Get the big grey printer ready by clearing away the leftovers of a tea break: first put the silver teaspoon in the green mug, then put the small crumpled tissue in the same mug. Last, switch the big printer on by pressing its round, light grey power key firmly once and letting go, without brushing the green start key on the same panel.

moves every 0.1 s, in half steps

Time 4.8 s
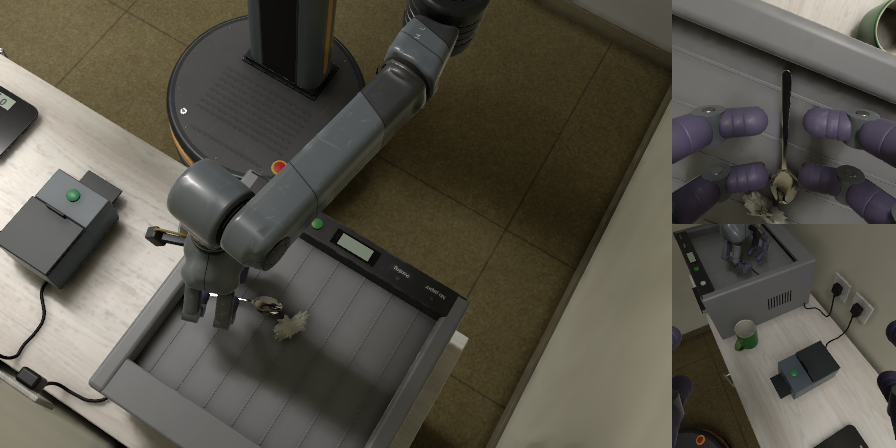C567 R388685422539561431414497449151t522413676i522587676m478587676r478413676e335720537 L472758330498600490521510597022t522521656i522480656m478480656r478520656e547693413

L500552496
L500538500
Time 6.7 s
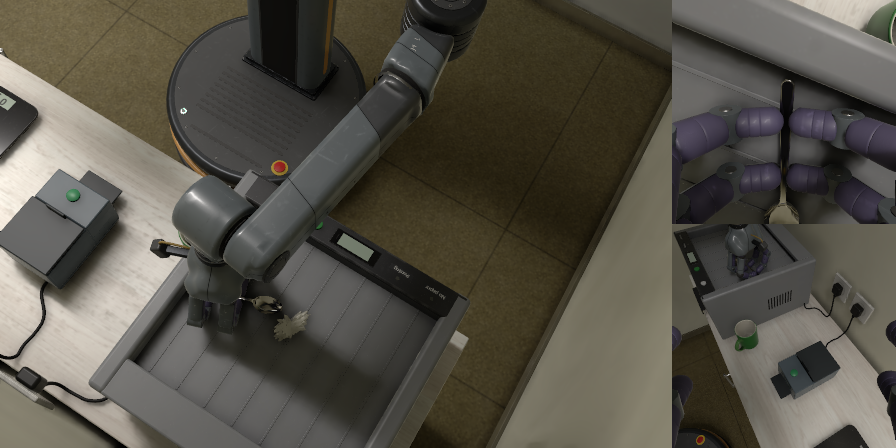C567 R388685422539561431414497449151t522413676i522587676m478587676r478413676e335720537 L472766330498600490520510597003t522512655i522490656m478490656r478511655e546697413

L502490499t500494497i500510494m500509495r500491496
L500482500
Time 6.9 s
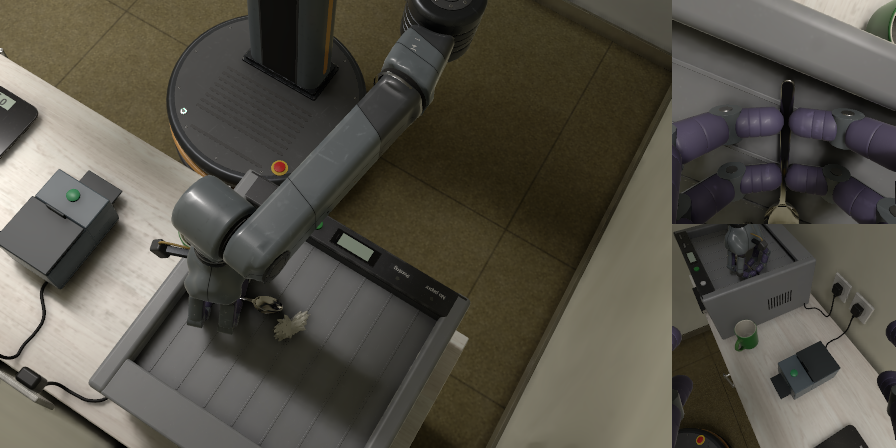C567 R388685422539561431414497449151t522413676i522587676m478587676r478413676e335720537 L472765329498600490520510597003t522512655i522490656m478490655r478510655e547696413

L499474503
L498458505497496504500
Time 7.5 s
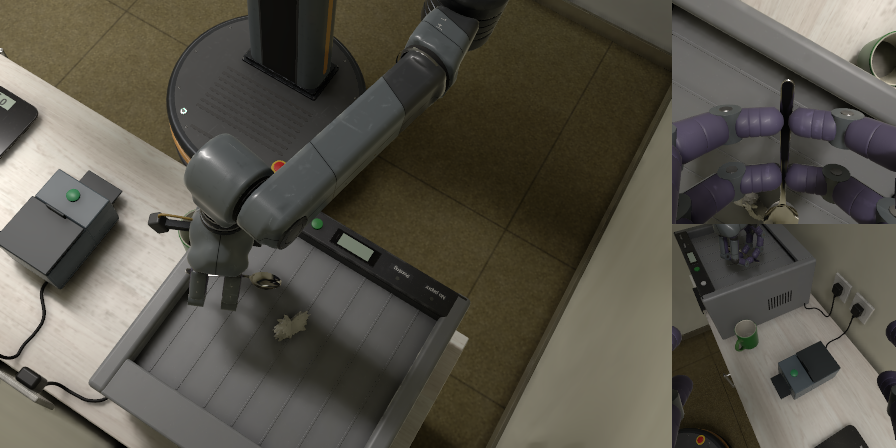C567 R388685422539561431414497449151t522413676i522587676m478587676r478413676e335720537 L471749333487598485505516599003t522512656i522490656m478490655r478510655e554693416

L495460521497480520500
L495478512500488512500
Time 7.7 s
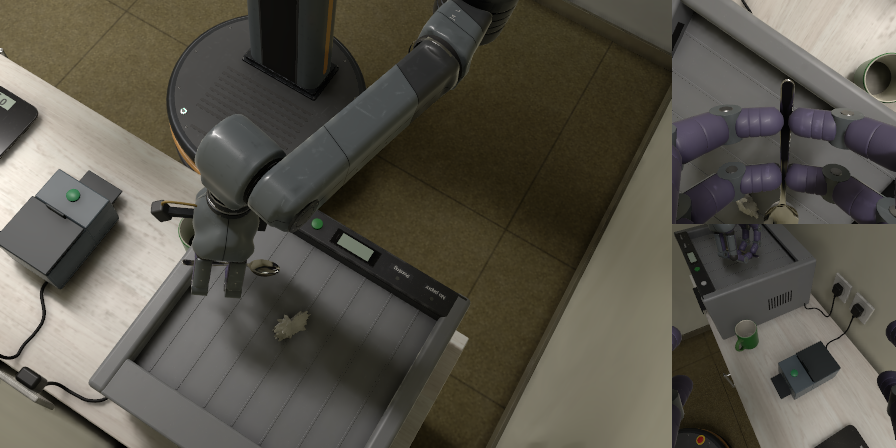C567 R388685422539561431414497449151t522413676i522587676m478587676r478413676e335720537 L470745335481597483497517599003t522512656i522490656m478490655r478510655e558693418

hold
hold
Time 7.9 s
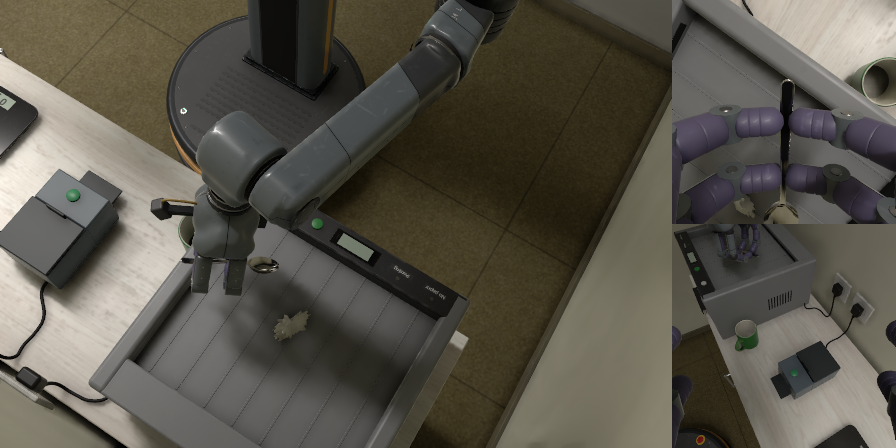C567 R388685422539561431414497449151t522413676i522587676m478587676r478413676e335720537 L470744335481597483496516599003t522512656i522490656m478490655r478510655e559693418

hold
L498494508495494503500
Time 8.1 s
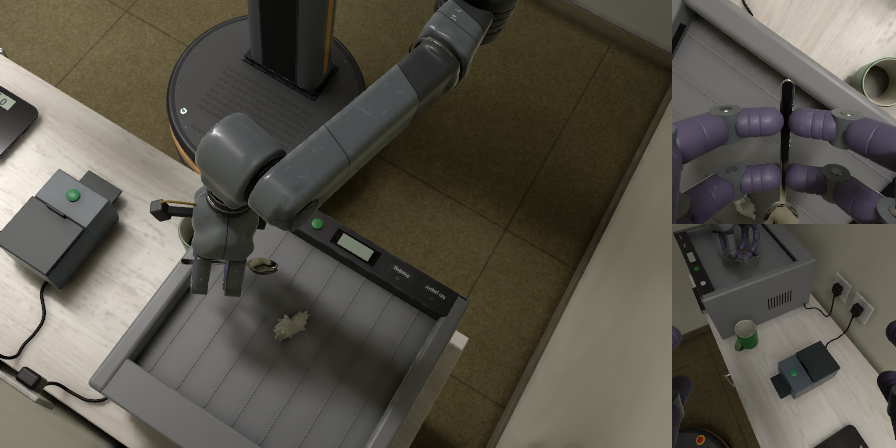C567 R388685422539561431414497449151t522413676i522587676m478587676r478413676e335720537 L469745335481597483496517598003t522512656i522490656m478490655r478510655e559693418

L493488517489484508500
L490484524483478511500
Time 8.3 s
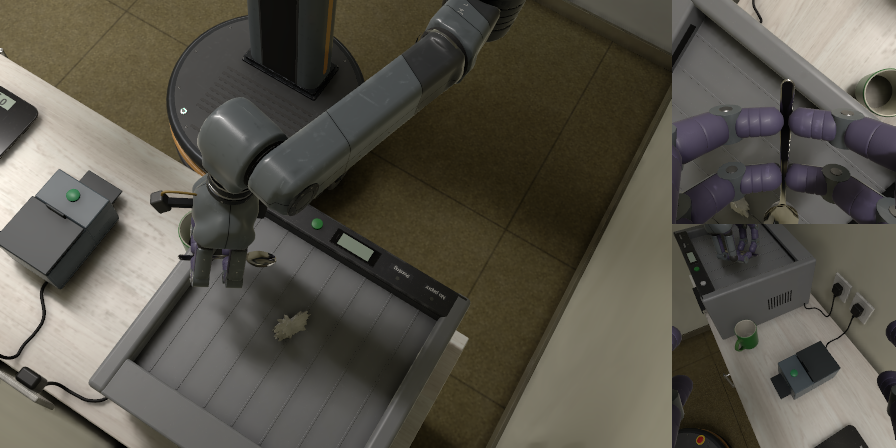C567 R388685422539561431414497449151t522413676i522587676m478587676r478413676e335720537 L468743337479595476488522597003t522512656i522490656m478490655r478510655e562693420

L489482526482474512500
L486482528480472513500
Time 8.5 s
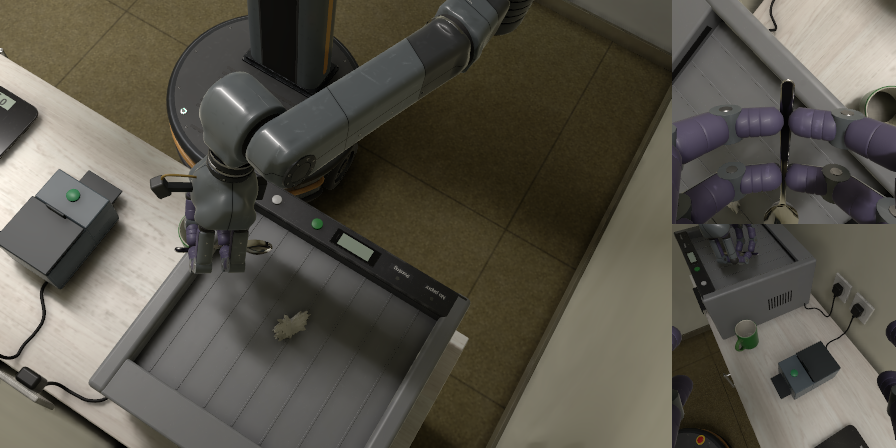C567 R388685422539561431414497449151t522413676i522587676m478587676r478413676e335720537 L467741340478592467476528593003t522512656i522490656m478490655r478510655e566693423

L486484528480472513500
L488486527480474513500
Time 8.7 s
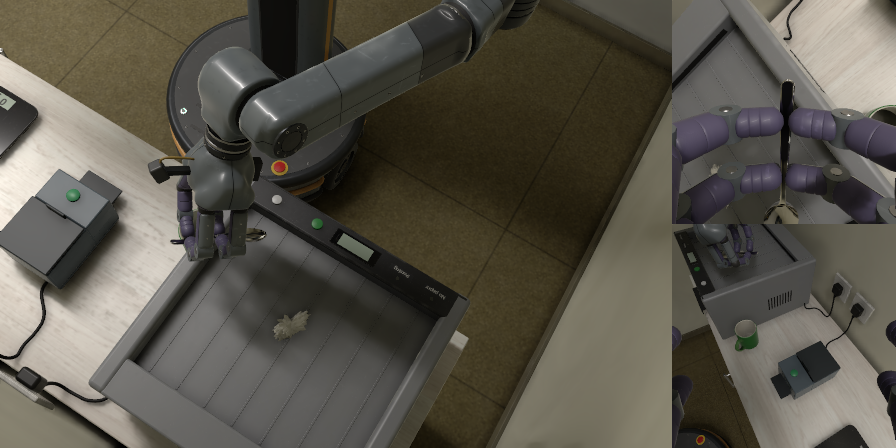C567 R388685422539561431414497449151t522413676i522587676m478587676r478413676e335720537 L465739343477587457465534587003t522512656i522490656m478490655r478510655e570693425

L487486526480474513500t500494496m500508497
L487488526480472513500
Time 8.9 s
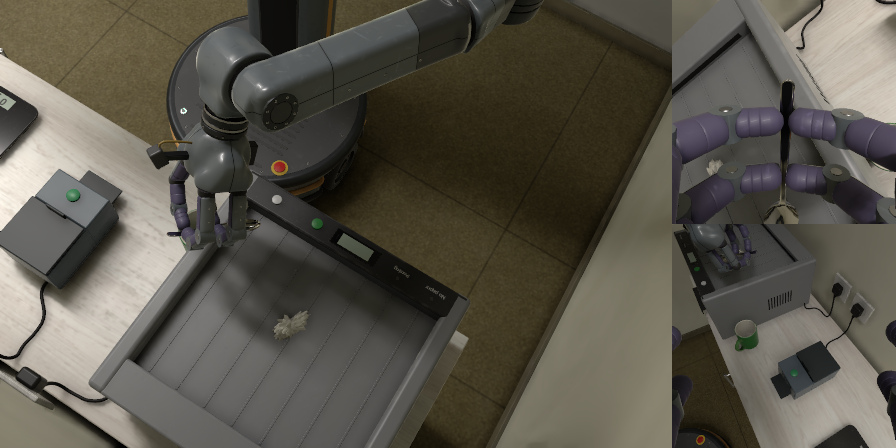C567 R388685422539561431414497449151t522413676i522587676m478587676r478413676e335720537 L464737345478582448455539580003t522512656i522490656m478490656r478510655e572693427

L487490526480472513500
L487492526480472513500
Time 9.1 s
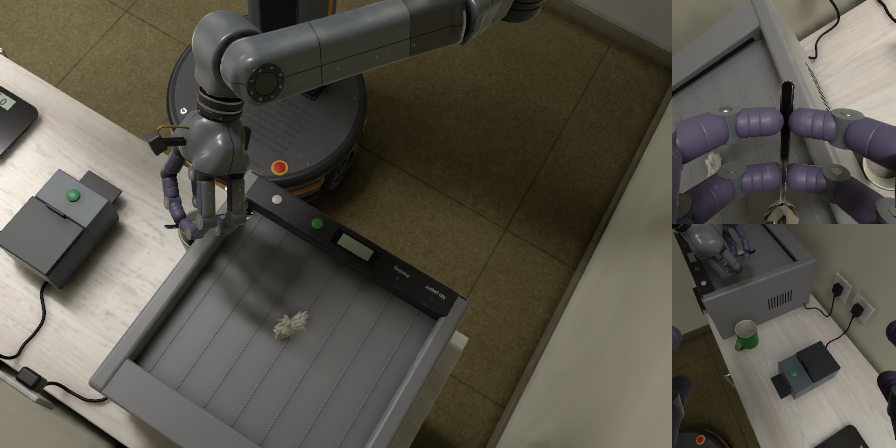C567 R388685422539561431414497449151t522413676i522587676m478587676r478413676e335720537 L463736347480577439444542572003t522512656i522490656m478490656r478510655e573693428

L486492524482472512500
L486494524482472512500
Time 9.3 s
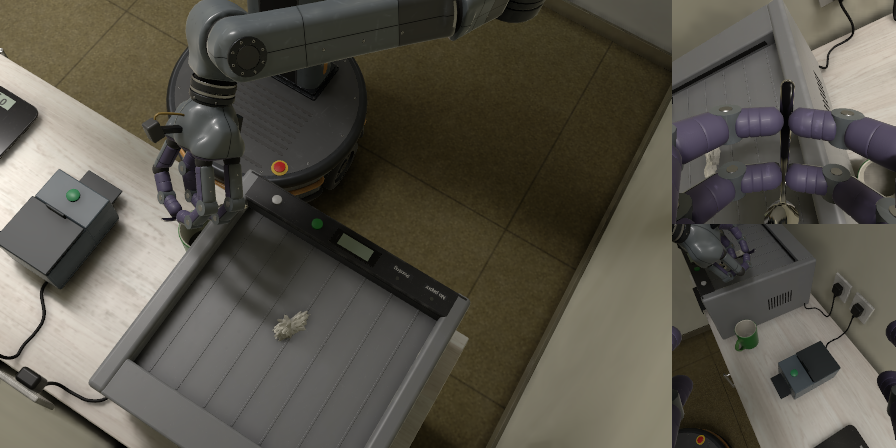C567 R388685422539561431414497449151t522413676i522587676m478587676r478413676e335720537 L461735350483571432435544562003t522512656i522490656m478490656r478510655e573693428

L486498524480472513500
L486500524480472513500e478494485
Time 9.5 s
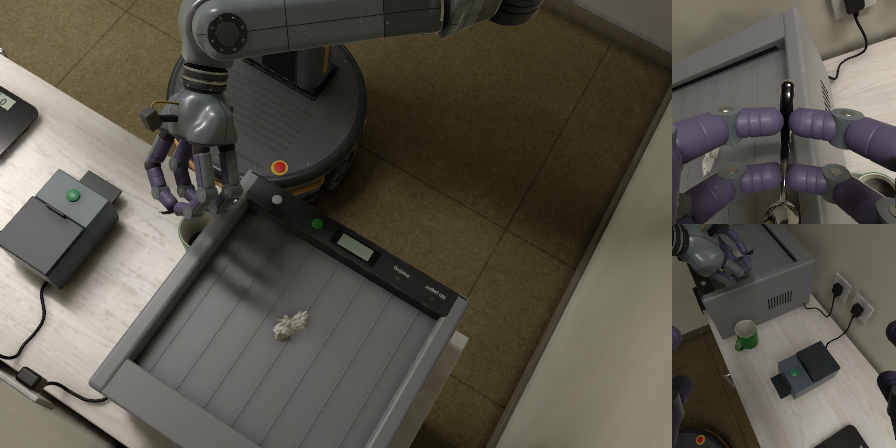C567 R388685422539561431414497449151t522413676i522587676m478587676r478413676e335720537 L460735352487565425427545551003t522512656i522490656m478490656r478510655e572693427

L486502524480470513500e472496479
L486502524480470513500
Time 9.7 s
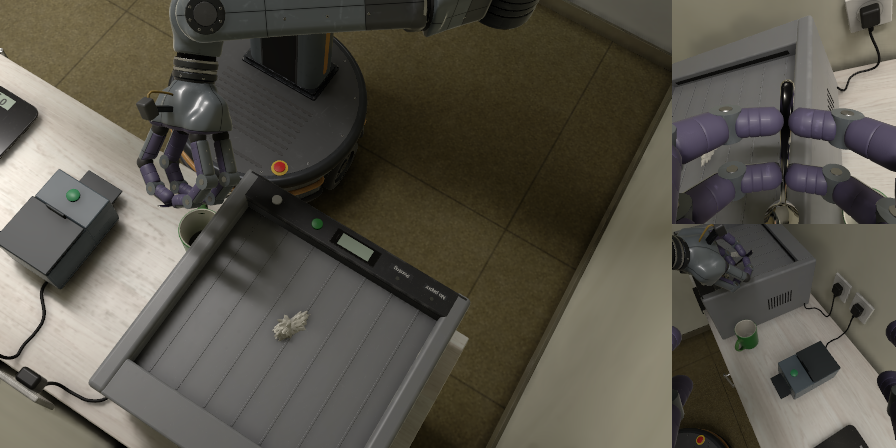C567 R388685422539561431414497449151t522413676i522587676m478587676r478413676e335720537 L459735355493558419419544539003t522512656i522490656m478490656r478510655e569692425

L486508524480472513500
L485514522480472513500
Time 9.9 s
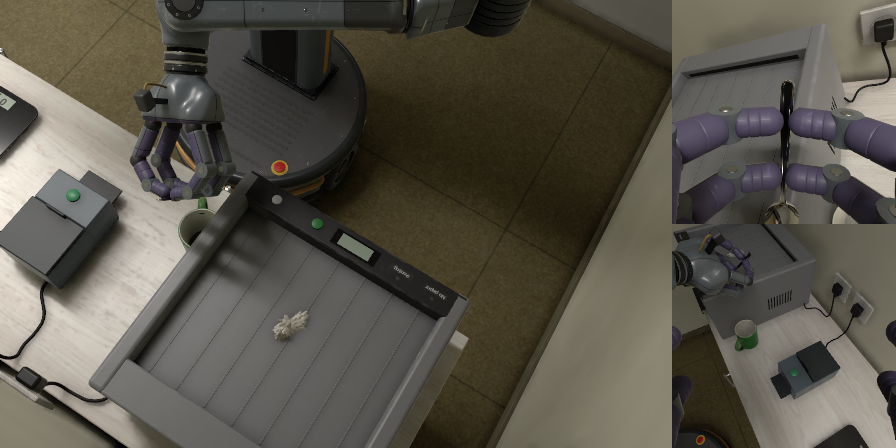C567 R388685422539561431414497449151t522413676i522587676m478587676r478413676e335720536 L457736357499551414413542527003t522512656i522490656m478490656r478510655e565693422

L485520522479472511500
L485526522479470511500
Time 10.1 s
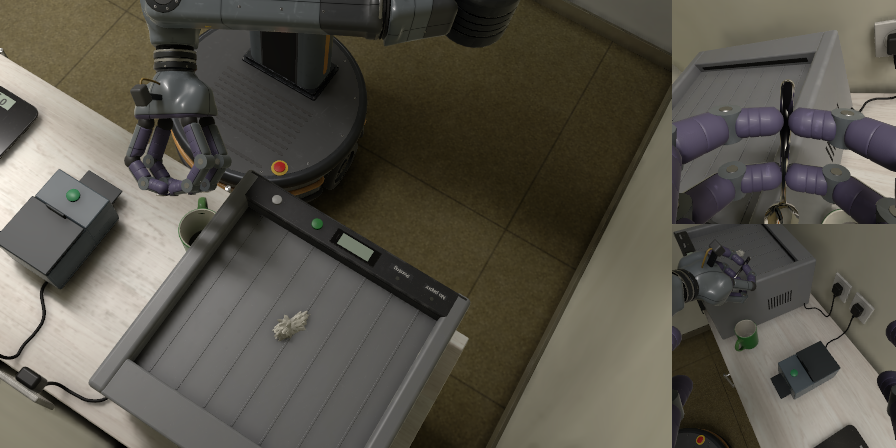C567 R388685422539561431414497449151t522413676i522587676m478587676r478413676e335720536 L456738359506544411409540514003t522512656i522490656m478490656r478510655e559695418

L485536522480470513500
L485554519482472512500e424516469
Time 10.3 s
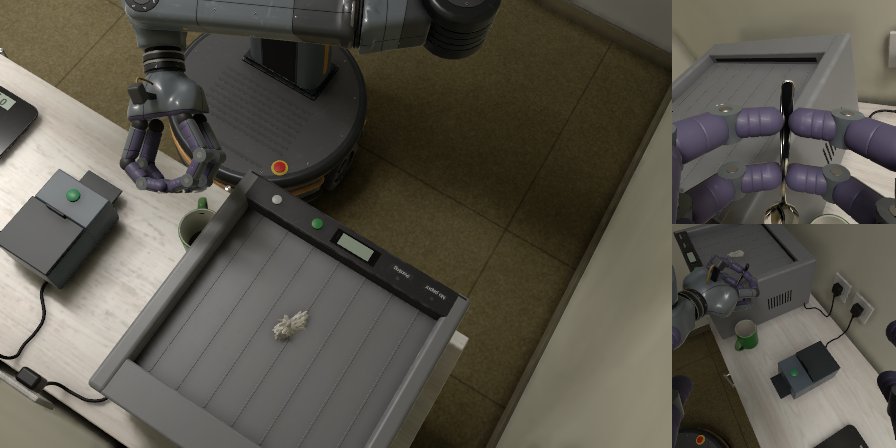C567 R388685422539561431414497449151t522413676i522587676m478587676r478413676e335720536 L454742361514538409406535501003t522512656i522490656m478490656r478511655e552697415

L488574516482472512500e412500468
L491590512482476510500e409490470
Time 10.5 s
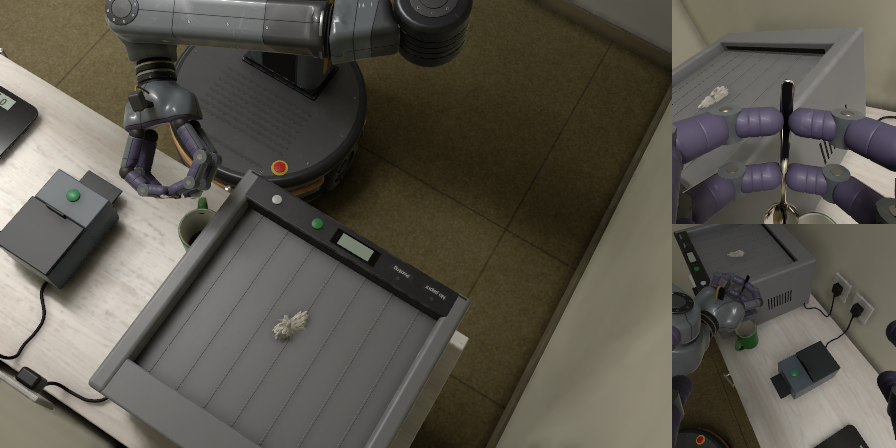C567 R388685422539561431414497449151t522413676i522587676m478587676r478413676e335720536 L453751363522532408405531489003t522512656i522490656m478490656r478510655e543698411

L495598507488484507500e416494480
L497590504491488505500e428496485
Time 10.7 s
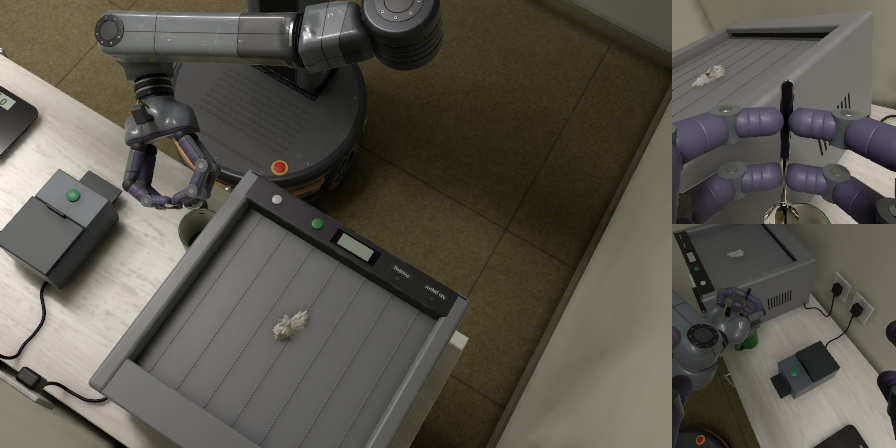C567 R388685422539561431414497449151t522413676i522587676m478587676r478413676e335720537 L453762363526528408406528482003t522512656i522490656m478490656r478510655e533697409

L501570502496492505500e443500492
L501536502499496503500e470496496
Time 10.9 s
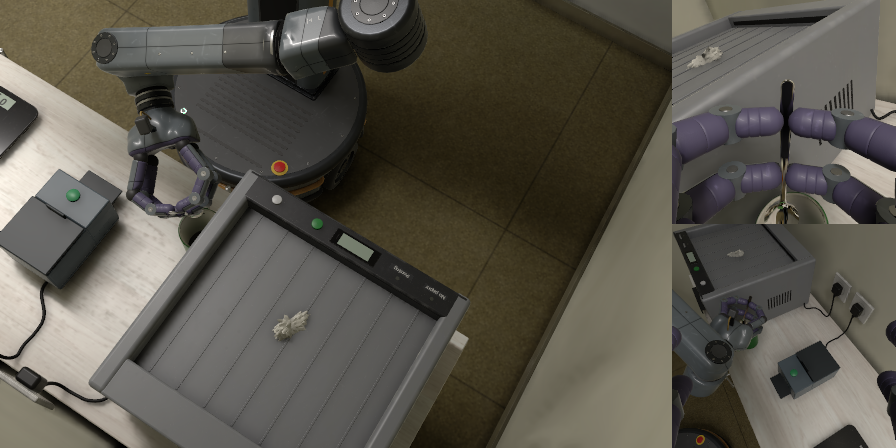C567 R388685422539561431414497449151t522413676i522587676m478587676r478413676e335720537 L453768363528527408406527479003t522512656i522490656m478490656r478510655e526697408

L500510500
hold
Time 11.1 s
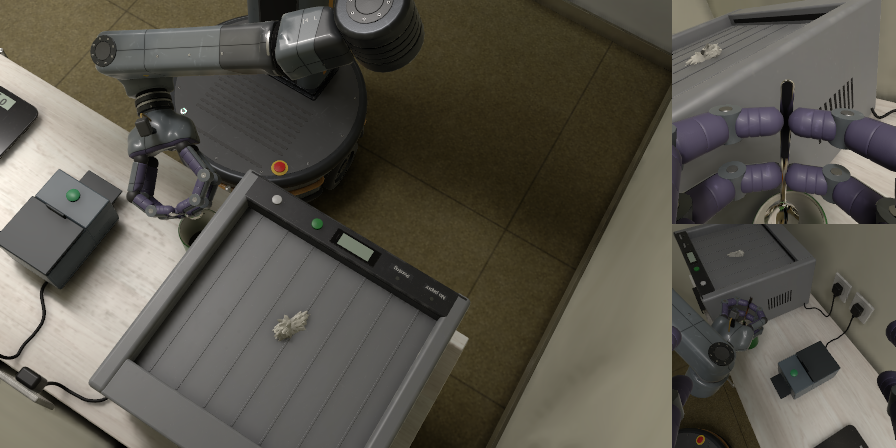C567 R388685422539561431414497449151t522413676i522587676m478587676r478413676e335720536 L453769363528527408406526479003t522512656i522490656m478490656r478510655e525696408

hold
L502518504e490496499
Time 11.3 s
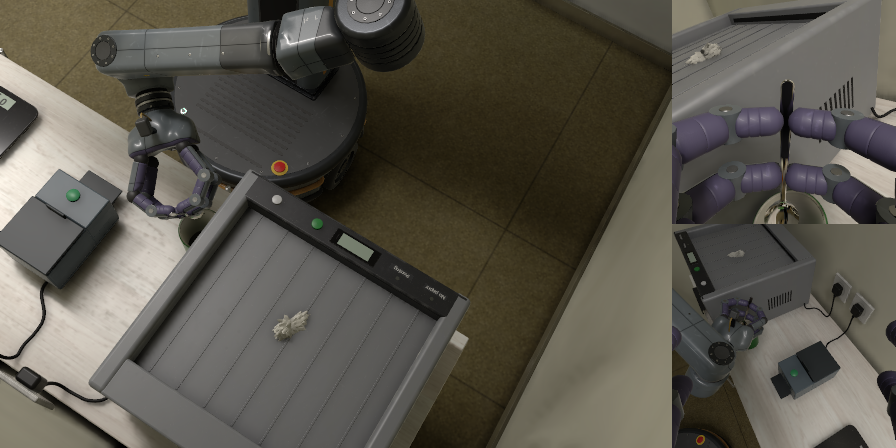C567 R388685422539561431414497449151t522413676i522587676m478587676r478413676e335720536 L453769363528527408406526479003t522512656i522490656m478490656r478510655e525696408

L502540504e474498498
L502554504e461492496
